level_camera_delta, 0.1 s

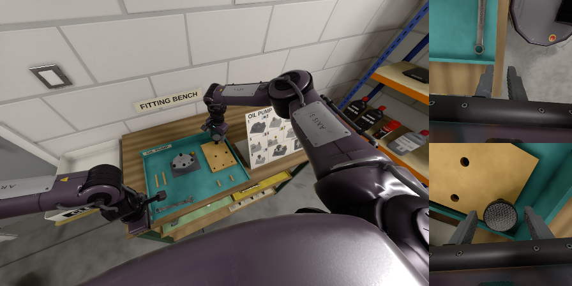R 13 611 506, 0 100 0, -80 0 60, 70. L -239 592 100, 0 100 0, 37 0 -93, 20. Base. Camera 1489, 0 79 61, 100 0 0

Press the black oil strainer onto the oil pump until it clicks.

R500500500500500500460 L500500500500500500500 B500500500
